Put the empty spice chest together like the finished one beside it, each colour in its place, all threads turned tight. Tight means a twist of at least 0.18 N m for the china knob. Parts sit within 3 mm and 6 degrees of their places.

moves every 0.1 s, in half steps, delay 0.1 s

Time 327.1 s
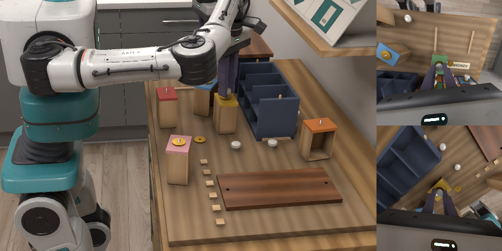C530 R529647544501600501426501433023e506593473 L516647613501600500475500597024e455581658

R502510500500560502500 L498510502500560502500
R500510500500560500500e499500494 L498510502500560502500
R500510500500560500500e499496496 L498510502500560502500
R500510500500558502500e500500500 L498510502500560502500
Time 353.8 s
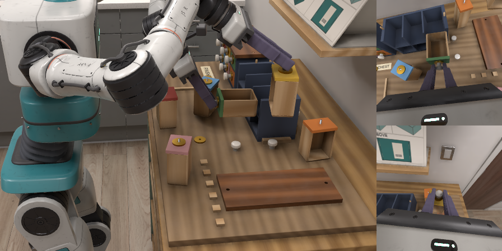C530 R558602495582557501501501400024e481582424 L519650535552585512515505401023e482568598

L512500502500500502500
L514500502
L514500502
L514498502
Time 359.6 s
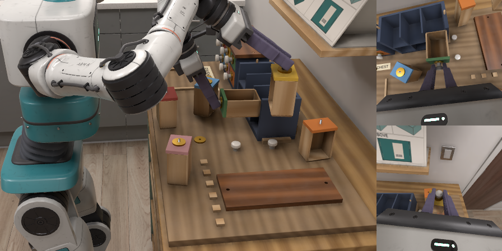C530 R558602495582557501501501400024e481582424 L521650535547588512515505401023e483570599

L490500497
L486500498
L488498498
L494498499
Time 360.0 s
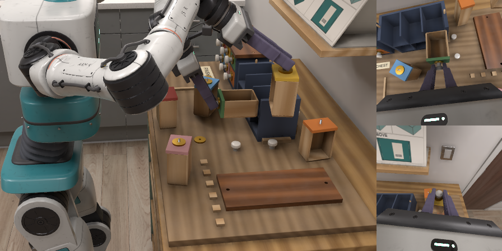C530 R558602495582557501501501400024e481582424 L519650535548587511516504401023e483570599

hold
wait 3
L498500500500498500500
L498500500500496498500
L498500498498496498500
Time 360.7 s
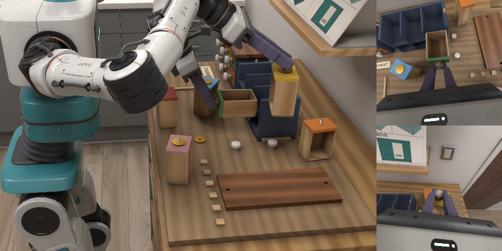C530 R558602495582557501501501400024e481582424 L519650534547587512517504401023e482570598

L498500498498496498500
hold
hold
hold
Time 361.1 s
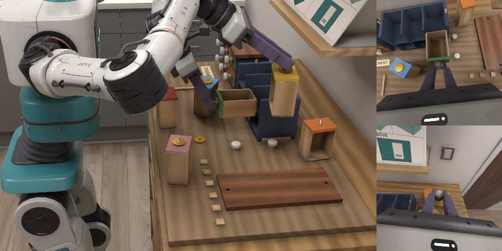C530 R558602495582557501501501400024e481582424 L518650534548587512519503402023e482570598

L504498503
L508498503
L512500502
L512500502
L510498501
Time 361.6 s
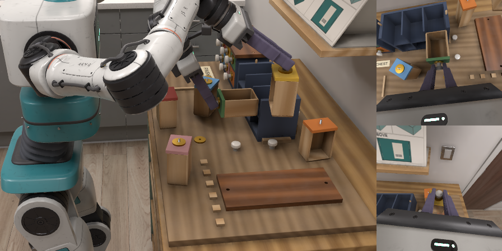C530 R558602495582557501501501400024e481582424 L520650535548587512519503402023e483570598

L508498501
hold
L502500500
hold
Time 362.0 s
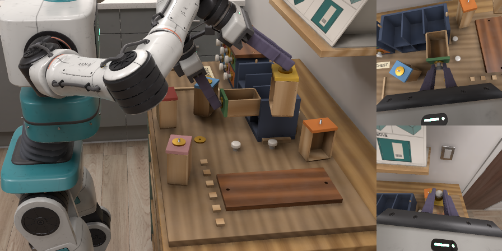C530 R558602495582557501501501400024e481582424 L522650535548587512519503402023e483570598

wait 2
L510498501
L520498503
L534500505
L546500506
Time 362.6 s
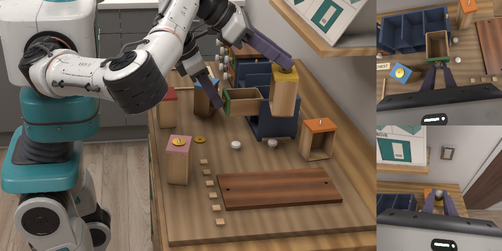C530 R558602495582557501501501400024e481582424 L525650535548587512519503402023e483571599

L553500508
L557500508
L555500508
L548498507
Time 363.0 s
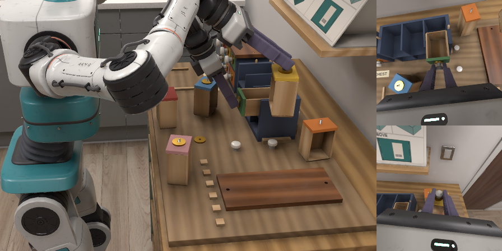C530 R558602495582557501501501400024e481582424 L537650537548587512519503402023e484574599

L538498505
L530500504
L520500503
L510502501
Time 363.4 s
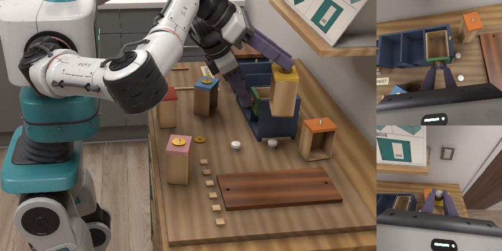C530 R558602495582557501501501400024e481582424 L544650538548587513520503402023e485576598

hold
hold
hold
L504500501
L506502501
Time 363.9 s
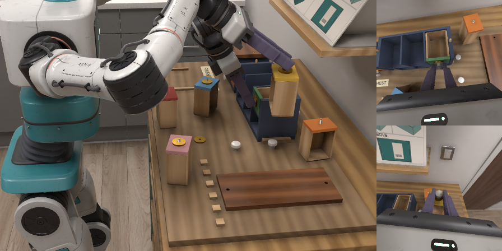C530 R558602495582557501501501400024e481582424 L545650539548587513520503402023e485576598

L506502501
hold
hold
L502500500
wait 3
L500500500
hold
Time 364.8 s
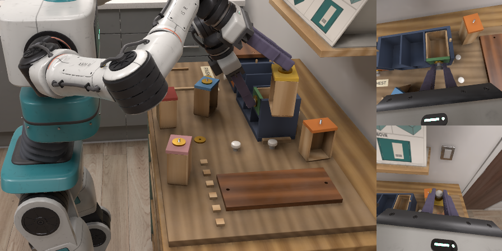C530 R558602495582557501501501400024e481582424 L545651539548587512520503402023e485576598

hold
hold
L502500500500500500519
hold
hold
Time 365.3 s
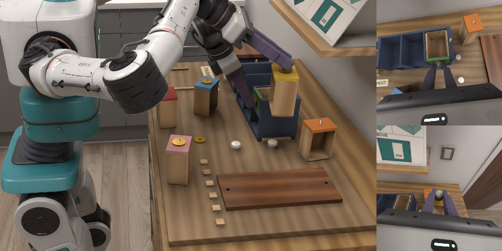C530 R558602495582557501501501400024e481582424 L545651538548587513520503402023e485576598

hold
hold
L498500500
R498500498
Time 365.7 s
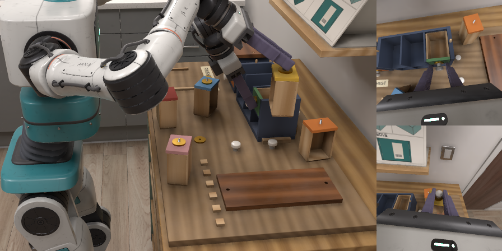C530 R558602495582557501501501400024e481582424 L545651539548587512520503402042e485576598

R497498495 L498494498
R493496489 L497484495498498500500
R489494480 L489464490492488501500
R482492471 L482444483482474501500
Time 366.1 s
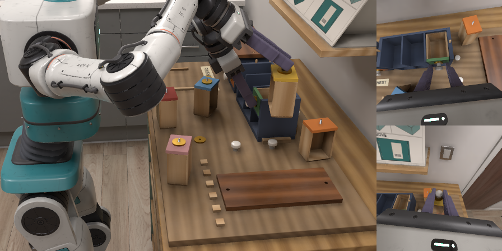C530 R557602492582557501501501400024e479582422 L544647538547587512523501403042e484575598

R476488458 L482420473467452501500
R471484449 L481410465455430504504
R464482438 L484422459449416507500
R461482434 L488452460446408509500
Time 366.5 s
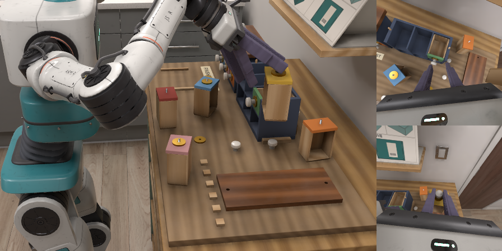C530 R551599481582557501501501400024e470585414 L540629530541591505566475429042e482569595

R464482440 L489504462446404512500
R471486449 L489552466447402515500
R479490461 L490590470451400517500
R484492471 L492608471455400520500
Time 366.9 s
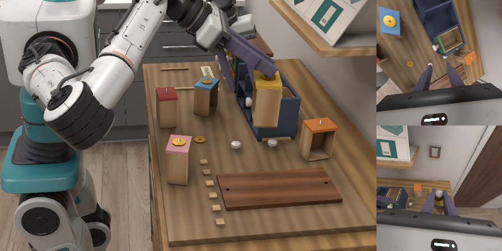C530 R544596470582557501501501400024e459590408 L538638523530595495595470505046e485575594

R488494482 L492612473459404520500
R493498491 L492606475463410521500e514552500
R499498496 L493590481471428518500
L496566485482450514500
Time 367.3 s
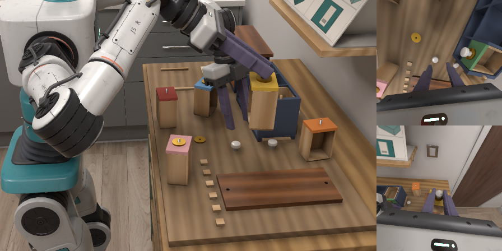C530 R542595467582557501501501400024e457591407 L536661517521597486573494568046e488587594

L497540493491474507500
L498518498496490501500
L500506500
hold
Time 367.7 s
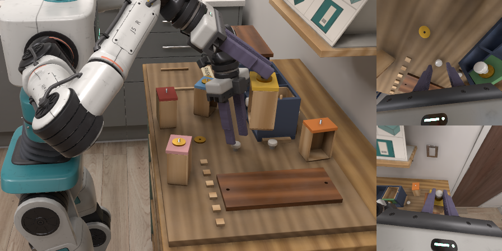C530 R542595467582557501501501400024e457591407 L536666516520597484563500577046e488590593

hold
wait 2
L500506500
L498514500500500502500
L498520500
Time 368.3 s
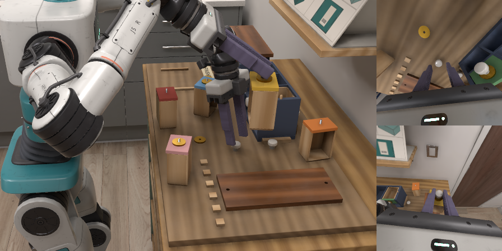C530 R542595467582557501501501400024e457591407 L536668516520597484564500577046e488591593

L500524500
L500522500
L498518500
hold
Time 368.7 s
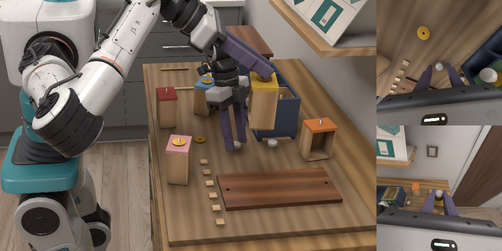C530 R542595467582557501501501400024e457591407 L535673516519597484563500577046e489594593

L500502500
hold
L502500500500500500460
L500500500500500500460
L500500500500500500460
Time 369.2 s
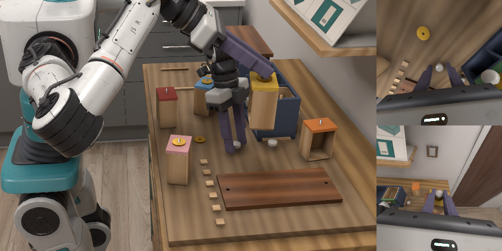C530 R542595467582557501501501400024e457591407 L536673516519597484564500577046e489594593

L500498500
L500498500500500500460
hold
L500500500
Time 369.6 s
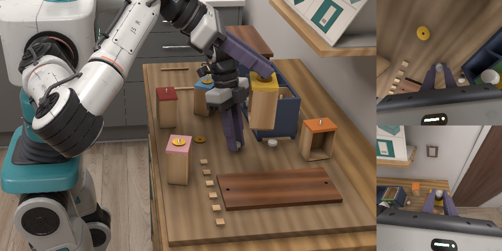C530 R542595467582557501501501400024e457591407 L535673516519597484564500577023e489594593

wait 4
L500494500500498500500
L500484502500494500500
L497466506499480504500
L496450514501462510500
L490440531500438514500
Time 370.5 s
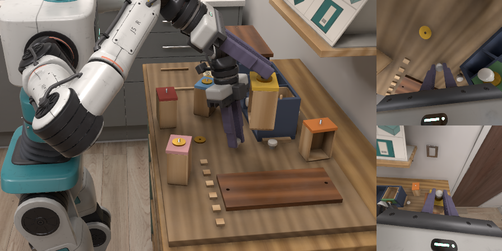C530 R542595467582557501501501400024e457591407 L535668517519597486554502584024e488590593

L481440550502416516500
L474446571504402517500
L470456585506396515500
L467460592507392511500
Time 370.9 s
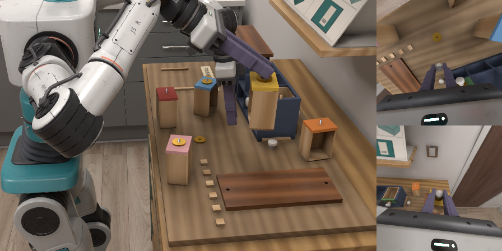C530 R542595467582557501501501400024e457591407 L531655529513599498492504600024e486580598

L466462594509392507500
L466462596512392504500
L466462596514392500500e475450535
L467464592517396496500
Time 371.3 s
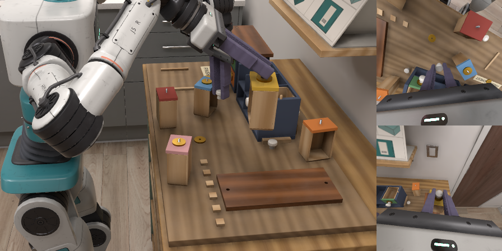C530 R542595467582557501501501400024e457591407 L523646550506599512421497562023e482569608

L468468586517404494500
L474480569515422494500
L483494550511444493500
L492502529507468495500
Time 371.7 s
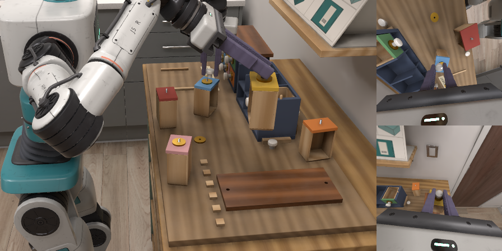C530 R542595467582557501501501400024e457591407 L517641567498597524400498500023e477563613

L496504512504488499500
L500502502502496500500
hold
hold
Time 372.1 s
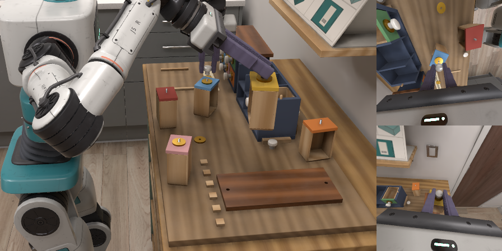C530 R542595467582557501501501400024e457591407 L516641569497596526401500490023e477562613

hold
hold
L500504500
L500508502
L500512502
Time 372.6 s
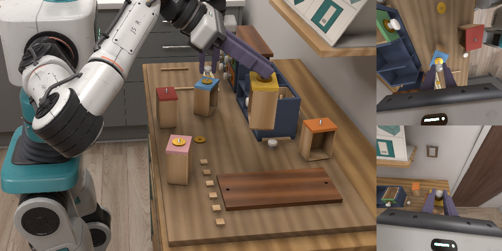C530 R542595467582557501501501400024e457591407 L516642569497596526400500490023e477563613

L500514500
L500516500
L500516500
L500514500
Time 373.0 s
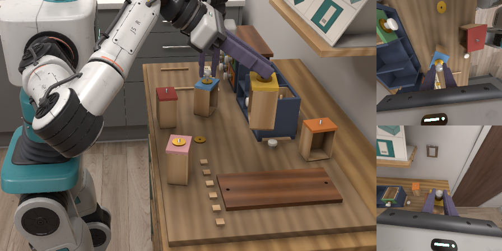C530 R542595467582557501501501400024e457591407 L516645569497597526400500490023e478564613

L500510500
hold
hold
hold
L500502500498500500511
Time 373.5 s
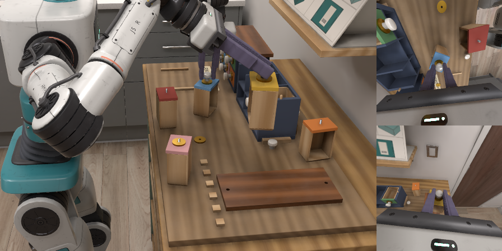C530 R542595467582557501501501400024e457591407 L516646569497597526400500490023e478565613

hold
hold
hold
L500502500
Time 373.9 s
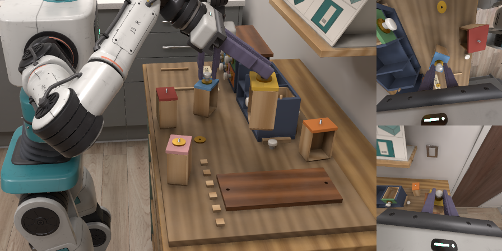C530 R542595467582557501501501400024e457591407 L516647569497597525400500490034e478565614

hold
L500500500496500499500
L500500500490500499500
L500500500480500497500
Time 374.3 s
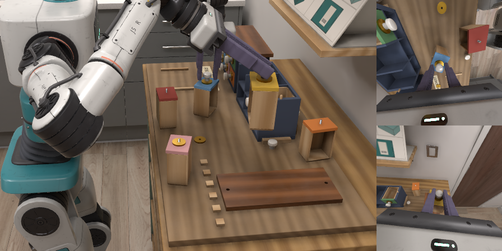C530 R542595467582557501501501400024e457591407 L516647569498598522400500490034e477565616

L500500498472500498500
L501498496472500498500
L500500498478500497500
L498500498486500498500
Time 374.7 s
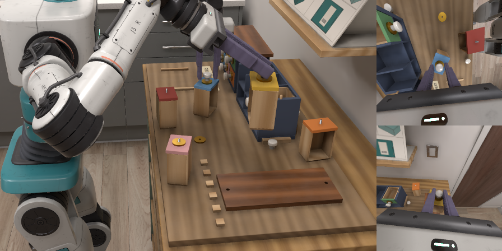C530 R542595467582557501501501400024e457591407 L516647569500600503400500490034e474567628

hold
L500500498498500500500
hold
hold
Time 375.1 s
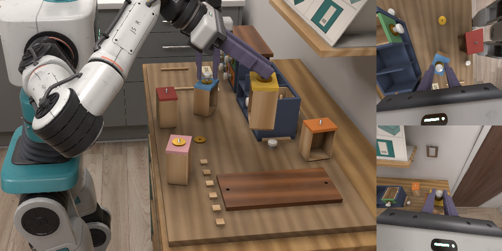C530 R542595467582557501501501400024e457591407 L516647569501600500400501490034e474568630

hold
L500500502
hold
L500500502
hold
hold
L500500500500500502465
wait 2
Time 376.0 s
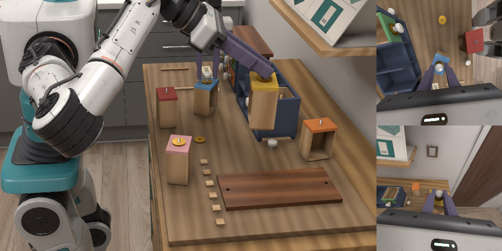C530 R542595467582557501501501400024e457591407 L516647569500600500400500490034e474568630

hold
hold
hold
L500502500500504500500
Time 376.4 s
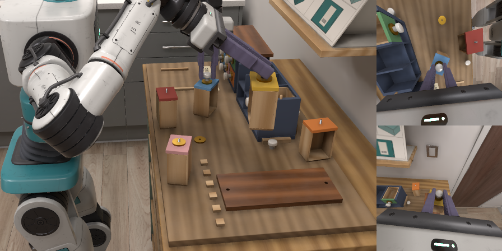C530 R542595467582557501501501400024e457591407 L516647569500600500400500490024e474568630

L500504500500526500500
L500506500500548500500
L500508500500556500500
L500510500500558500500
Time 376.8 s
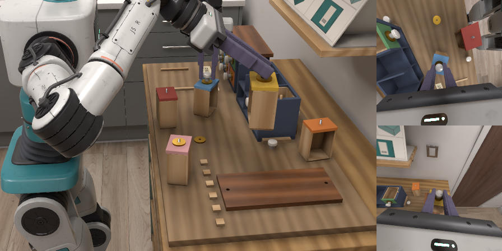C530 R542595467582557501501501400024e457591407 L516647569500600500401500514023e474570630

L500510500500560500500
L500510500500560500500
L500510500500560500500
L500510502498560500500
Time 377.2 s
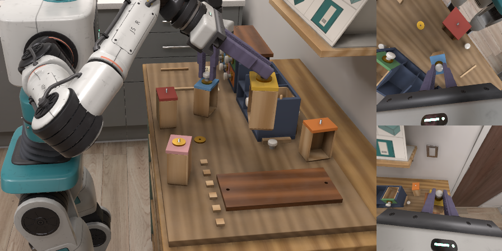C530 R542595467582557501501501400024e457591407 L516647569500600500417500555023e475572631

L500510502498560500500e501510506
L500510500500560500500
L500510500500560500500
L500510502500560500500
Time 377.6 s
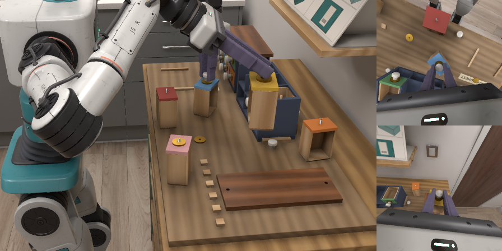C530 R542595467582557501501501400024e457591407 L516647569500600500449500586023e476574632

L498510502500560500500
L498510502500560500500
L500510502500560500500
L500510502500560500500
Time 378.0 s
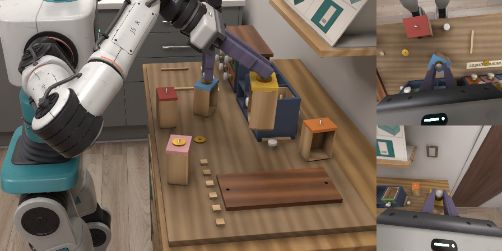C530 R542595467582557501501501400024e457591407 L516647569501600500492500600023e476577632

L498510502500560502500
L498510502500560502500
L498510502500558502500
L498510502500558502500e502508502
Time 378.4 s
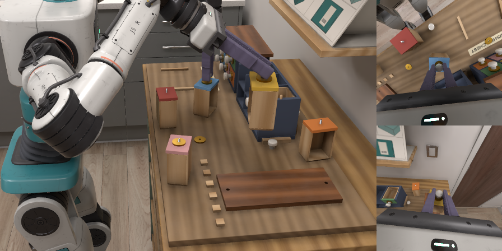C530 R542595467582557501501501400024e457591407 L516647569501600500536500593023e477579633

L499510504500560502500
L499510504500560500500
L499510504500560500500
L500510502502560502500
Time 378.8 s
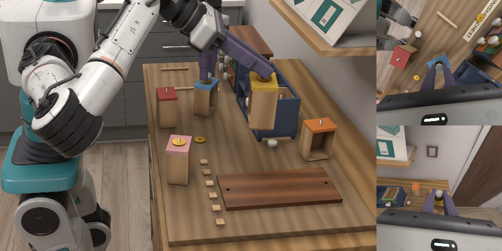C530 R542595467582557501501501400024e457591407 L516647569501600499573500569023e477580634

L500510502502560502500
L499510504500560500500
L499510504500560500500
L499510504502558500500
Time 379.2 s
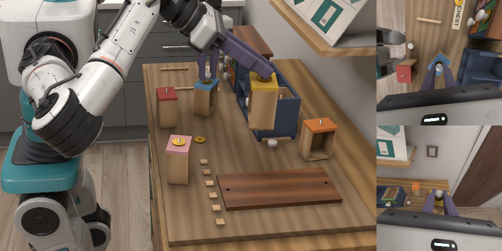C530 R542595467582557501501501400024e457591407 L516647569501600499595500530023e478582634

L499510504502558500500
L499510504502560500500e502506500
L501510504502560500500e502504498
L501510504502560500500
